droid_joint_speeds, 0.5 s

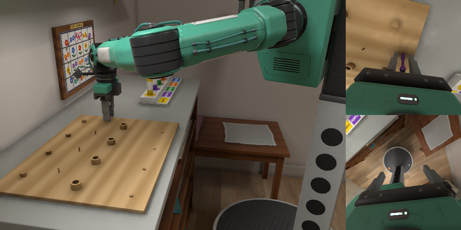R joints 117 46 -75 138 -52 98 -83, 302 -157 336, 0 0 -100, 0 -100 0, 110. L joints 75 71 -87 102 83 -80 54, 538 451 33, 0 0 -100, 38 -92 0, 31. Torso joints 647. Base. Camera -154 1152 426, 49 -79 -38, -85 -53 2

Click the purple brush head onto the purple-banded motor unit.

[0.00, 0.00, 0.00, 0.00, 0.00, 0.00, 0.00, 0.00, 0.00, 0.00, 0.00, 0.00, 0.00, 0.00, 0.00, 1.00, 0.000, 0.000, 0.000, 0.000]
